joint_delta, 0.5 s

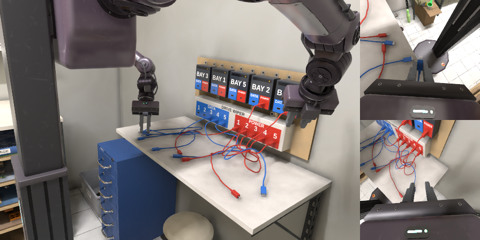R joints 79 98 -94 109 -43 18 59, 454 -393 241, 43 43 -79, 71 -71 0, 27. L joints 67 57 -109 105 -48 16 11, 296 140 72, -33 -53 -78, -85 53 1, 15. Torso joints 860. Base. Camera -198 -737 453, 58 75 -31, 80 -59 5

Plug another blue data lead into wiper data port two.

L444588550540658415731485 B500500500
